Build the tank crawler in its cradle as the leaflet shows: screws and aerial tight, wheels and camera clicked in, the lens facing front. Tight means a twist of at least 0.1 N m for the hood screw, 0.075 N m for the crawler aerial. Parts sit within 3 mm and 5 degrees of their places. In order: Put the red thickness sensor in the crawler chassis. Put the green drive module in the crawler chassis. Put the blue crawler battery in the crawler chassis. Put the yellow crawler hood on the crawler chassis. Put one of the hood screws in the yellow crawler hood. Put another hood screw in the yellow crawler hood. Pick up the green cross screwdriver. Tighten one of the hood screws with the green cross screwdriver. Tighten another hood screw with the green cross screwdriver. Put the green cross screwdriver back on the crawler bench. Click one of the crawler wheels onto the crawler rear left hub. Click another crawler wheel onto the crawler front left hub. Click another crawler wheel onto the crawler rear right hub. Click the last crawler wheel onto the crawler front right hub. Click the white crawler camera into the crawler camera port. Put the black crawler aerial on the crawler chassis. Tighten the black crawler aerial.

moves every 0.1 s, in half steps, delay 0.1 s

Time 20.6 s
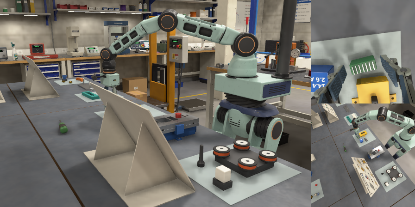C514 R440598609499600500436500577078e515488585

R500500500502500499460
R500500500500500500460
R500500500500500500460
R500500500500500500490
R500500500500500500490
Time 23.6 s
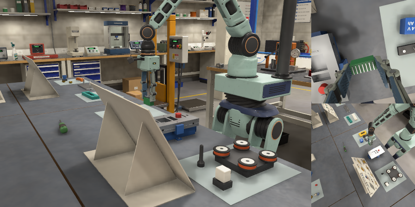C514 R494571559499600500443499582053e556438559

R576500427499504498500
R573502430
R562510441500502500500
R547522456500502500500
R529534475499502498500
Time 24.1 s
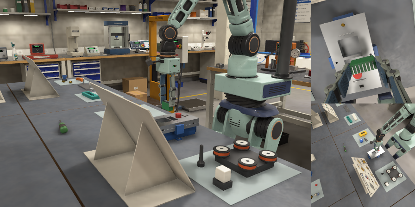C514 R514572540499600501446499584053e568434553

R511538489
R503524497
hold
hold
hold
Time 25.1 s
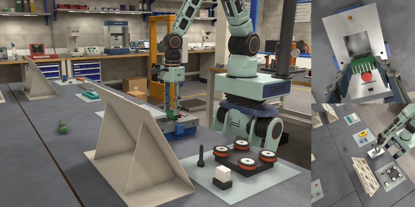C514 R517580537500600500447500585053e564437550

R500506500
hold
hold
R500500500
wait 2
R500508500
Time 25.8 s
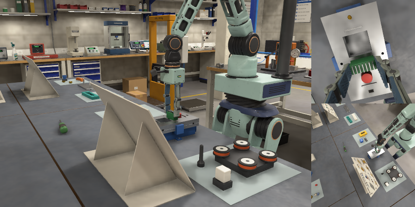C514 R517581537500600500447500585053e563437549

R500514500
R500518500
R500516500498500501517
R500510500
hold
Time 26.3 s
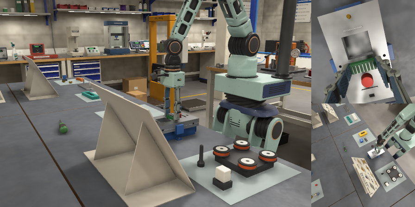C514 R517585537500600500447500585058e560439548

hold
R500494500
R500474500
R498452501500500500508
R488434512
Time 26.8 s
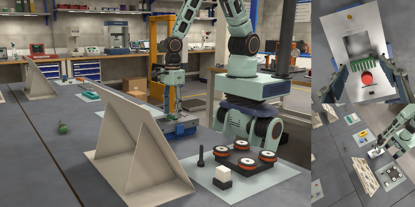C514 R517581537500600499447500585070e562438549

R471430525502502499500
R448458546502504499500
R428492561500506500500
R418510569500506500500
R417510570500506500500e443528504
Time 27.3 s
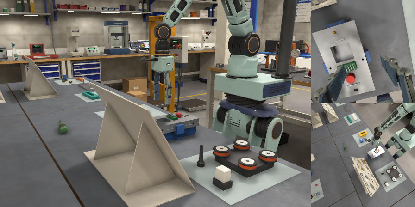C514 R504571548500600500450500586078e564435556

R418508569500506500500e444530506
R420510568500506500500e443532515
R420510568501506502500e444534521
R420510568501506502500
R420510568501506502500
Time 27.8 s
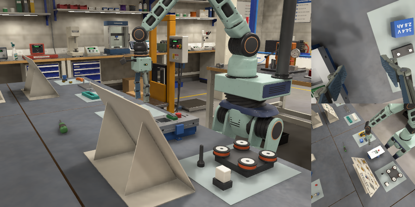C514 R482573567500600500455501589078e548444559

R420510568501506502500
R425512564501506502500
R432520559501506502500
R450534545501504502500
R470546528501502502500
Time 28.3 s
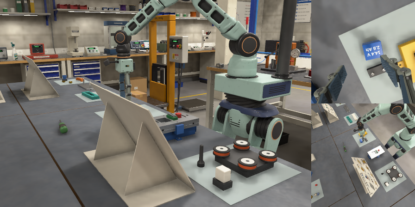C514 R461578584501600500460501592078e532456567

R486548513501502502500
R494542502
R497526499
hold
hold
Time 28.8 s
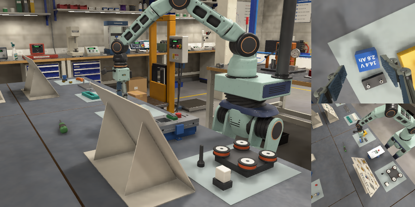C514 R458588587500600500460500592078e526465569

hold
R500514506
R501528513500502500500
R499534513
R499532509
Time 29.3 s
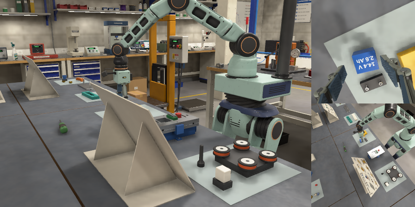C514 R458592589500600500461500592078e525466570

R500530504
R501526502501500502500
R501516502
hold
hold
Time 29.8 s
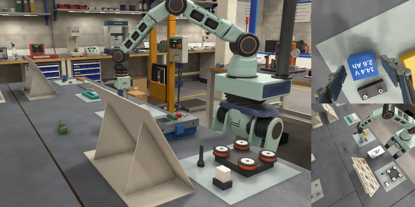C514 R458598590500600500461500592078e522470571

R500498500500500500460
R500500500500500500460
R500500500500500500460
R500500500500500500460
R500500500500500500460
R499500498500500500490
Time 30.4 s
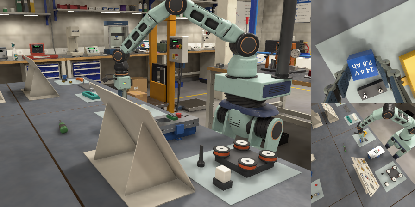C514 R458598590500600500461500592054e522470571

R499500498500500500490
R499500498500500500490
hold
R500500500
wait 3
R500474500
R500444500
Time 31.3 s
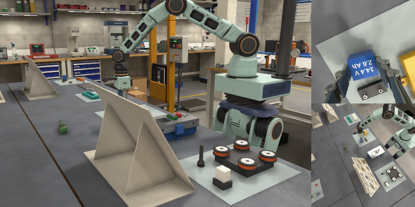C514 R458598590500600500461500592053e522470571

R500416500
R505404496
R519406477500498500500
R538422456500496500500e550442470
R555454436501494497500
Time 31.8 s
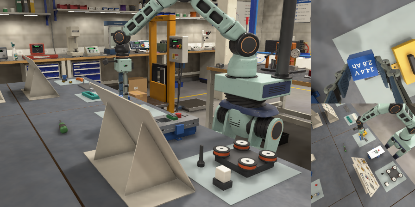C514 R461575586499600500460499592053e531457570

R564482421501494497500
R569498417499494498500
R571500416499494498500
R571498416499492498500
R570498414499492498500
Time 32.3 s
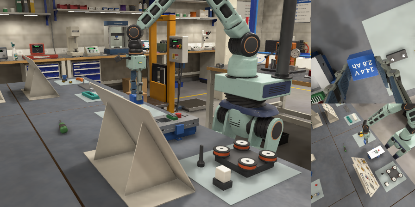C514 R479571565499600500455499589053e546445560

R569498417500494500500
R570500419500494500500
R572500418499494498500
R568500419499494498500
R559508428499494498500
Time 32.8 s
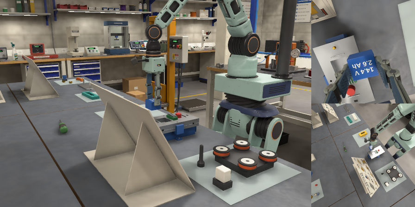C514 R499571541499600500450499586053e559438552

R548520443499494498500
R529532466
R512538486
R503524497
R500506500
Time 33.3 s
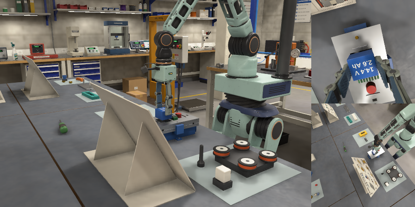C514 R508578531500600500447500585053e561439546

hold
hold
R499502503
R499506503499498503500
R501508502
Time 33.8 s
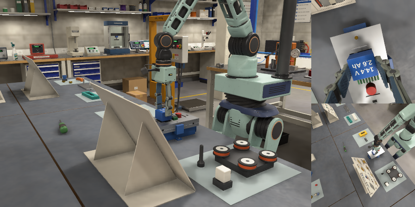C514 R508579531500600500447500585053e560440546

R500506500
R500506500
R500506500
hold
R500502500
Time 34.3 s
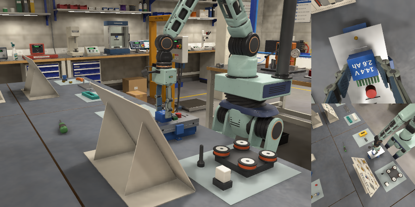C514 R508581531499600500446500584053e559441546

hold
hold
R500506500
R500514500
R500516500
R500516500500500500517
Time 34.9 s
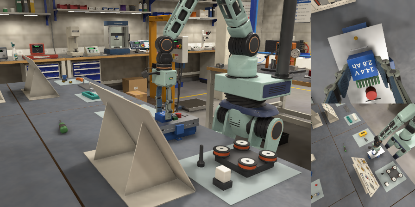C514 R508583531499600500446500584053e558442545

hold
R500502500
hold
R501496502
R501476502
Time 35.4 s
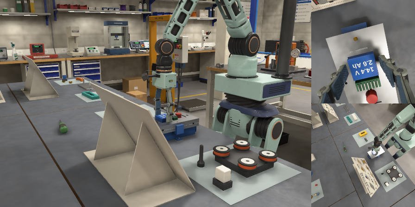C514 R508585531499600500446500584071e556443545

R499452503500500500467
R493432514
R483428533
R469456561e510486528
R457490583
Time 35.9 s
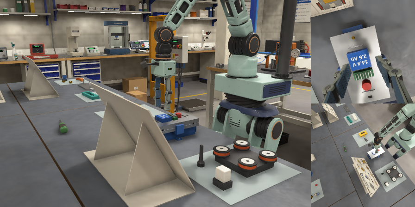C514 R506571535498600499446500584052e564436551

R453506594
R454508597
R454508597
R453508594
R451506594
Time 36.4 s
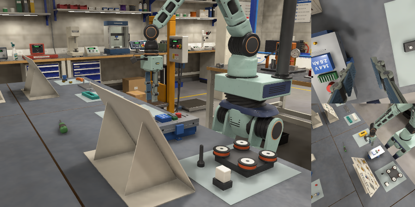C514 R494571560499600499446500584038e556438559

R453506596502500499500
R453508596
R453508594
R454506593
R453506596
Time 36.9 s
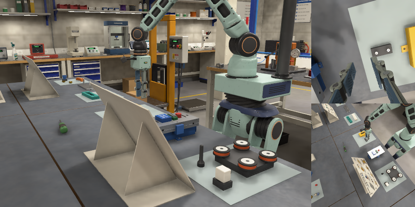C514 R481573586500600500446500584038e544445570

R453508596
R453508596501498502500
R454508593
R457510590e464544539
R465524571e466546532
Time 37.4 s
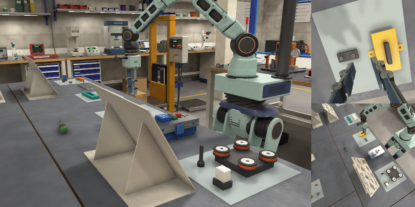C514 R468575612500600500445500584038e533455583

R473536550
R486544528
R496542510
R499526503
hold
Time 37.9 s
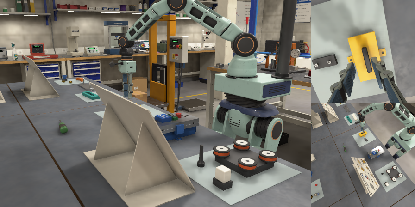C514 R462584624500600500445500584038e526466590

hold
hold
R500514506502502499500
R501530513
R500536511
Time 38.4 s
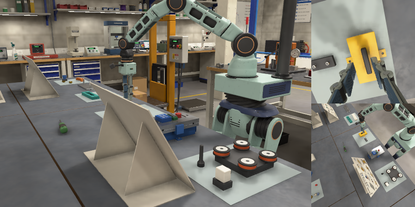C514 R462586625500600501446499584038e525467590

R501534508500502500500
R500530504
R501528502
R500516500
hold
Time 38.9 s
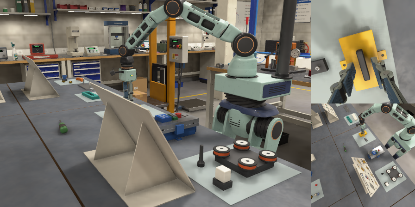C514 R462596627500600501447500585038e523472592

R499500498
R499500498500500500462
hold
hold
hold
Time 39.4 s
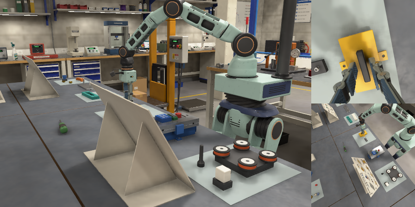C514 R462596627500600501447499585023e522473592

hold
hold
hold
hold
R500476500
R500448500
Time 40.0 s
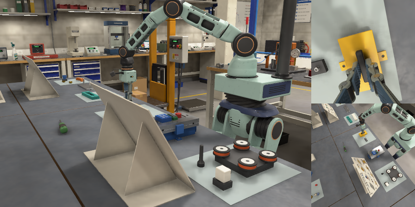C514 R462596627500600501447499585013e522473592

R500422500
R504412498
R511408485
R521416463
R535446438
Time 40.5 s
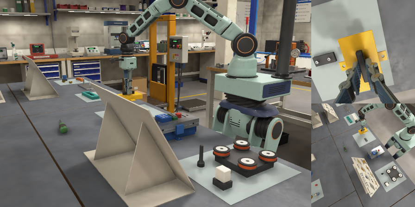C514 R463576625500600501447499585013e530461589

R545476420
R550494412
R553498410
R553500410
R552498411
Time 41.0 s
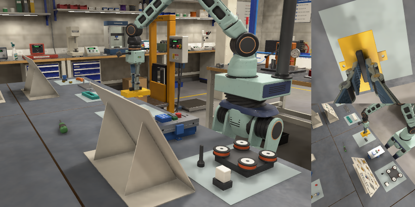C514 R475569604499600501447499585013e541447577

R553500408
R551500409e539476458
R552500411
R553498410
R553498410
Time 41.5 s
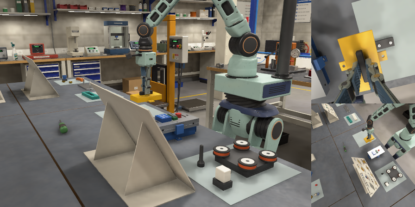C514 R490569579499600501447499585013e553439566

R552500411
R551500409
R551500409
R553498408
R552500411
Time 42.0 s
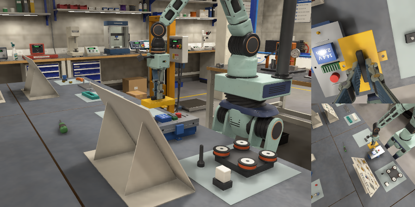C514 R504569554500600501447499585013e564434559

R544508425
R537518439
R523530462
R508536484
R500524496
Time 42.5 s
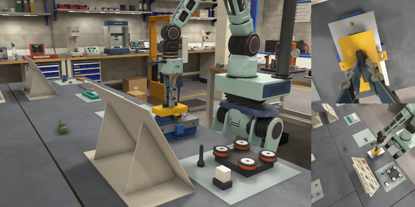C514 R515573536500600501447499585013e568434552

hold
R501498502
hold
hold
R500502500
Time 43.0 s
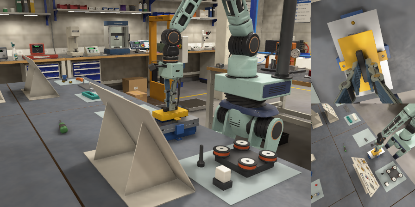C514 R515576535500600500447500585013e566436551

R501506502
R501510502
R500510500
R500508500
R500508500
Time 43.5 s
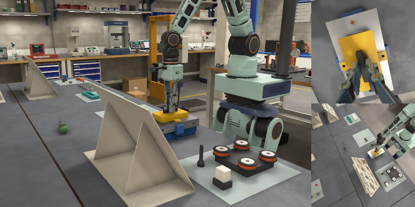C514 R515578536500600500447500585013e564436550

hold
hold
R499500498
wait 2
R500500500499502498521
hold
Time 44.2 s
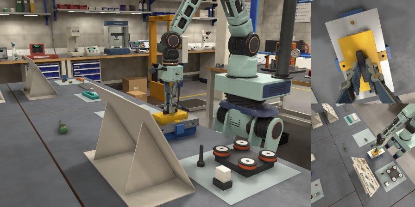C514 R515579535500600500447500585013e564437550

R498502501500500500500
hold
R500496500
R500474500
R501452502500498500492
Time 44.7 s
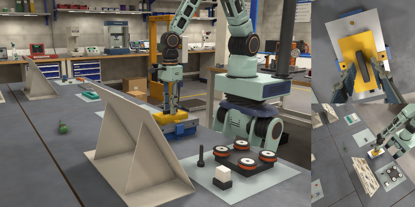C514 R515578535501600500447500585034e563437550

R495434509500492500500
R485428521500482500500
R470456543500466500500
R461492562502450499500
R454508571502442499500
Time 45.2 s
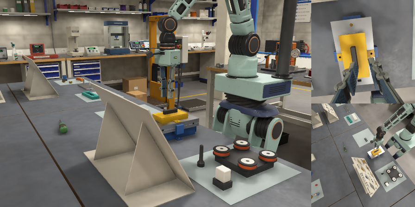C514 R511563542500600500431500573026e571431558

R452510572500442500500
R454510571500442500500
R454510571500440500500
R454510571500440500500
R454508571499442503500e466514527
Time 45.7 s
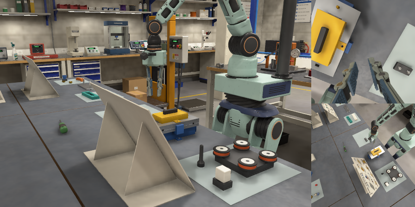C514 R498566562501600500403501524026e561434565

R456508571499442503500
R456510571501440502500
R456510571501442502500
R456510566501446502500
R465520556500454500500
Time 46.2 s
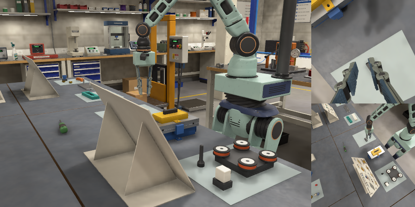C514 R485569582500600500405500470026e551439575

R473534544500462500500
R481546527501476502500
R489554515501488502500
R496558506
R499558503501498502500
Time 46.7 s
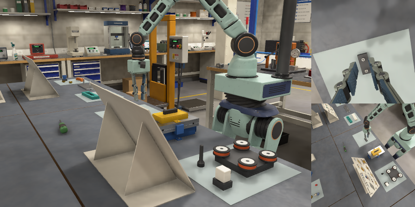C514 R480580590501600500416500446026e541447582

R500552500
R502544499
R500524500
R500508500
hold
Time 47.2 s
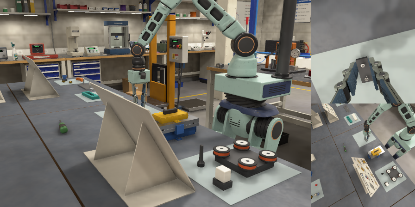C514 R479591590500600500416500446026e535453583

hold
R500512504500502500500
R500526511
R500530511
R499526509
R500522504
